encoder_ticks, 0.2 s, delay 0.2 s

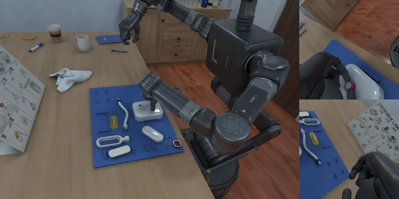R joints 122 56 -90 112 -87 69 -153, 499 -180 249, -1 1 -100, 85 53 0, 10, tips 18 29 106, 18 64 108, 6 44 74, -10 40 66, -22 39 59. L joints 82 36 -78 99 107 -70 -54, 432 47 42, -2 -1 -100, 35 93 -2, 8, tips 18 -30 107, 19 -60 108, 6 -45 63, -11 -43 56, -22 -42 51. Torso joints 179. Base. Camera 679 696 626, -26 -74 -62, -96 27 8
3439,2690,1019,3317,1057,2830,306,10,18,29,106,18,64,108,6,44,74,-10,40,66,-22,39,59,2986,2456,1159,3178,3264,1253,1439,8,18,-30,107,19,-60,108,6,-45,63,-11,-43,56,-22,-42,51,179,0,0,2048

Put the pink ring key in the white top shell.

3439,2690,1019,3317,1057,2830,306,10,18,29,106,18,65,108,6,44,74,-10,40,66,-21,40,58,2989,2458,1162,3178,3267,1249,1439,13,18,-26,107,18,-65,108,7,-45,64,-11,-43,56,-22,-42,52,179,0,0,2048
